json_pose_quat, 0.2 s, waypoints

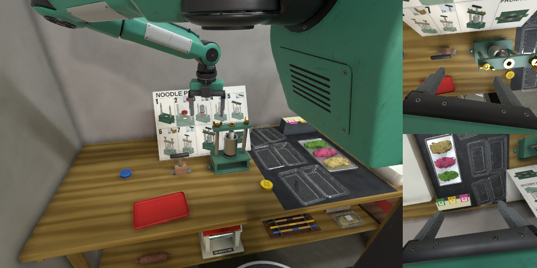R 583 -257 1126, 0 0 -100, 0 100 0, 110. L 472 195 1030, 2 -1 -100, -27 -96 1, 98. Base. Camera -182 326 1346, 84 -14 -52, -17 -99 -2
{"right": {"position": [0.583, -0.257, 1.126], "rotation": [0.000, 0.000, -1.000, 0.000], "gripper": 0.110}, "left": {"position": [0.472, 0.195, 1.030], "rotation": [0.004, 0.990, -0.138, 0.009], "gripper": 0.098}, "base": [0.000, 0.000, 0.000]}

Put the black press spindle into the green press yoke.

{"left": {"position": [0.474, 0.288, 0.982], "rotation": [0.004, 0.995, -0.099, 0.008]}, "base": [0.000, 0.001, 0.000]}
